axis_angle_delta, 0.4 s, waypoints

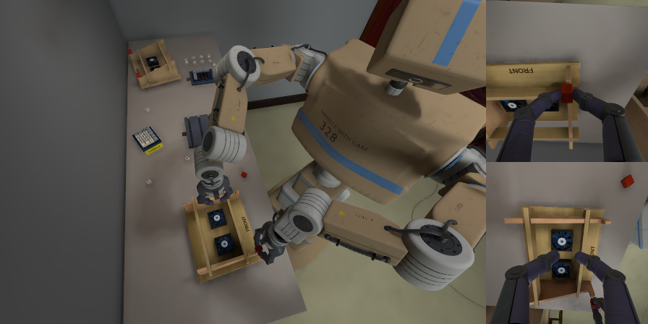R 481 -158 161, -2 1 -100, -93 37 2, 21, tips 0 -19 146, 0 19 146. L 465 36 111, 22 -12 -97, 37 93 -3, 10, tips 0 14 145, 0 -13 146. Base. Camera 613 84 841, -37 -37 -85, -76 65 4

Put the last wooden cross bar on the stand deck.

right position: 0.0 0.0 0.0; rotation: -1.00 0.06 0.01 0.1; gripper: 2.2; index: 0.0 0.0 0.0
left position: 0.1 0.2 -0.6; rotation: 1.00 0.04 0.02 0.1; gripper: 0.0; thumb: 0.0 -1.3 -0.6; index: 0.0 2.1 -1.0
base: 0.0 0.0 0.0
